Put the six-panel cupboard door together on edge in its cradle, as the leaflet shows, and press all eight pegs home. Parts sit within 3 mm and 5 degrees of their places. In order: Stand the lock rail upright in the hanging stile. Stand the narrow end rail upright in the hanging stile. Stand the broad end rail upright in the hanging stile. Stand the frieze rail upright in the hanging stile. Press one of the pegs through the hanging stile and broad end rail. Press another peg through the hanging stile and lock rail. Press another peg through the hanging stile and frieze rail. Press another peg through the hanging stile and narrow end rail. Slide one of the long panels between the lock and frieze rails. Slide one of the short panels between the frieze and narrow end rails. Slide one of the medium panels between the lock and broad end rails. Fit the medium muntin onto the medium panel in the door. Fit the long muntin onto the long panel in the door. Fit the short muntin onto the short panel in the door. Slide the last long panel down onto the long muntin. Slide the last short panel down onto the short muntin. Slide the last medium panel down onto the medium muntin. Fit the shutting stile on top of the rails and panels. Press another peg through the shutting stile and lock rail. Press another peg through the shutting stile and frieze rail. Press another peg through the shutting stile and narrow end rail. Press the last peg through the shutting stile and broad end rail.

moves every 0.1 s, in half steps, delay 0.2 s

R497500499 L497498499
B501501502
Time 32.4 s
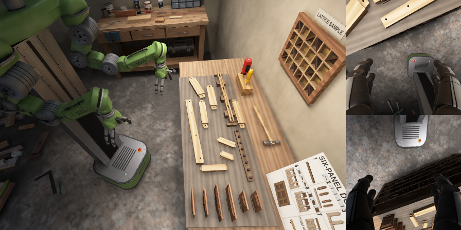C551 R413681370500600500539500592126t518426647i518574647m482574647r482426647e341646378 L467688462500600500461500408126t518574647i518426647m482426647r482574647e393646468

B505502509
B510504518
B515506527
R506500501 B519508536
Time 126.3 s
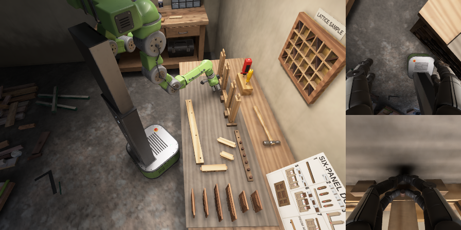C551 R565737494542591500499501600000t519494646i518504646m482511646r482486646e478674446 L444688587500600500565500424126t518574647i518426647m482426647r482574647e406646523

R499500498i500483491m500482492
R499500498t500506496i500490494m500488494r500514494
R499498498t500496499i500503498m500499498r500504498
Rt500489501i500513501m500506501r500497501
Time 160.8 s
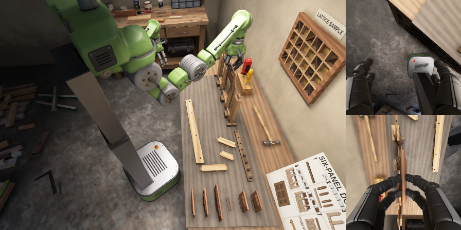C551 R569654457501600500400501498002t519491646i518510646m482510646r482491646e509621412 L456688532500600500558500419126t518574647i518426647m482426647r482574647e412646471

R520496539
R510498515
hold
hold
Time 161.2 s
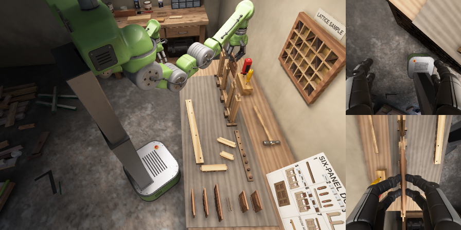C551 R574652471499600499400499498002t519491646i518510646m482510646r482491646e518614425 L456689532500600500558500419126t518574647i518426647m482426647r482574647e412646471

hold
hold
R499500498
R501502497
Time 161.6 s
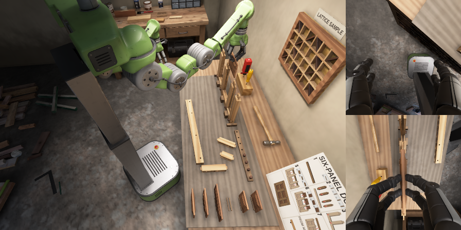C551 R575652471500600500400500498002t519491646i518510646m482510646r482491646e518615425 L455688532500600500558500419126t518574647i518426647m482426647r482574647e412646471

R501506494500502500500
R500514493
R500522496499502503500e503504498
R498530497e499502498 Le502500503
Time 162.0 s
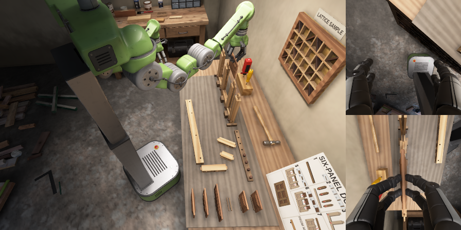C551 R575653471500600500400500499002t519491646i518510646m482510646r482491646e518616425 L456688532500600500558500419126t518574647i518426647m482426647r482574647e412646471

R498536497e497516499
R498542497e496528498
R498540497
R496550498501500497500
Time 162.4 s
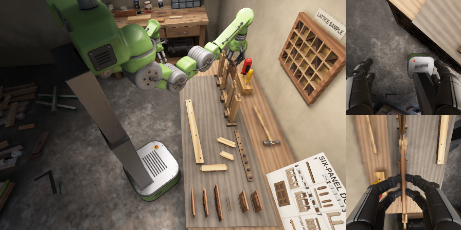C551 R575661470499600499400499499002t519491646i518510646m482510646r482491646e518618424 L456689532500600500558500419126t518574647i518426647m482426647r482574647e412646471

R496572498500500493500
R496584498501500483500
R493588497502500473500
R491588496500500467500
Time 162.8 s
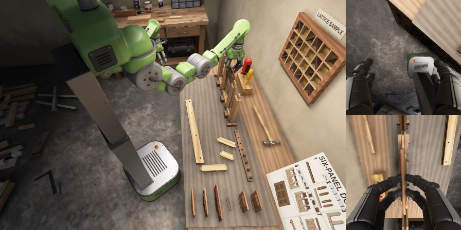C551 R576675471503600499400503499002t519491646i518510646m482510646r482491646e516627423 L456688532500600500558500419126t518574647i518426647m482426647r482574647e412646471

R492588498500500467500
R496588498501500471500
R498588497501500483500i500487494m500487494r500516492
R501576497500500493500
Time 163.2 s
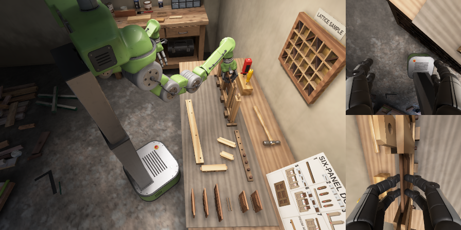C551 R575694471525597499403525499004t519490647i518509646m482509646r482489647e505647419 L455688532500600500558500419126t518574647i518426647m482426647r482574647e412646471

R503556498500500496500
R501536497
R501520497
R498516497t500507497i500493498m500493498r500509496
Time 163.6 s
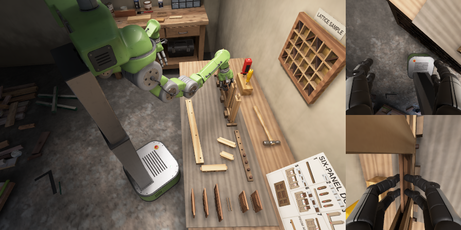C551 R575710471529596499404529499004t519489647i518509646m482510646r482489647e501654417 L456689532500600500558500419126t518574647i518426647m482426647r482574647e412646472

R501516497t500501500i500500501m500500501r500501500
Rt500499500i500501500m500501500r500499500
Rt500499500i500502500m500502500r500499500
Rt500498499i500502500m500502500r500498499
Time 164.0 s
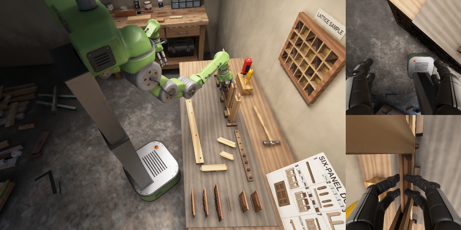C551 R575711471530595499405530499006t519488648i518510646m482510646r482488648e501655417 L455688532500600500558500419126t518574647i518426647m482426647r482574647e412646472

Rt500497499i500503500m500503500r500497499
Rt500495499i500507500m500506500r500494499
Ri500508501m500507501r500496500
Ri500504501m500505501
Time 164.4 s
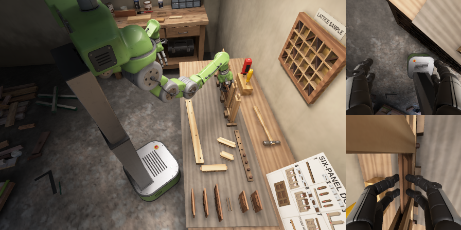C551 R575712471530595499405530499012t519485647i518513646m482513646r482486647e501655417 L456688532500600500558500419126t518574647i518426647m482426647r482574647e412646472

Rm500501500
Ri500499500m500499500
hold
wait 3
R500498496
